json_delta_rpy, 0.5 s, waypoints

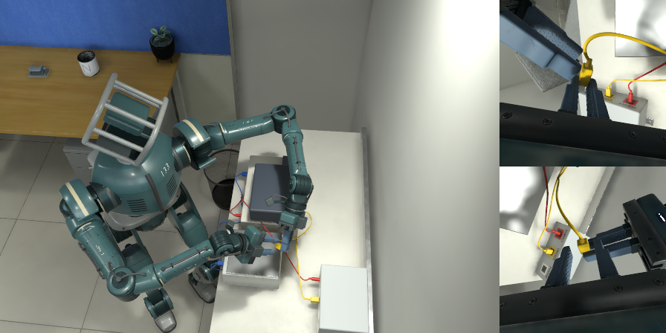R 484 217 263, 20 75 -63, -20 66 73, 34. L 507 250 252, 37 -58 -73, -27 68 -68, 13. Base. Camera 1101 -257 1680, -51 34 -79, 59 80 -4

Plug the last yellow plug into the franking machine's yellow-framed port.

{"right": {"position": {"x": 7.2, "y": 21.4, "z": -16.3}, "rotation": {"roll": -0.3, "pitch": -0.4, "yaw": -0.5}}, "left": {"position": {"x": 0.0, "y": 0.1, "z": 0.4}, "grip": 0.00}, "base": {"forward": -0.1, "left": 0.0, "turn_left": 0.0}}
